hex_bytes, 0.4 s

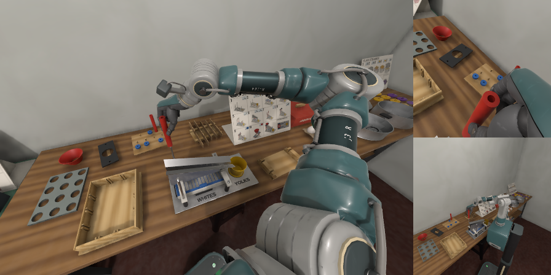R -138 316 350, -23 95 -23, -75 -2 66, 5, tips 16 32 124, 16 60 125, 6 45 62, -10 43 56, -22 42 51. Base. Head -35 45. Camera 626, 0 71 70, 100 0 0

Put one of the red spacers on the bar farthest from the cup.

7DF802863800800800FFF800800800800800800800800800800800800800800800800800800800800
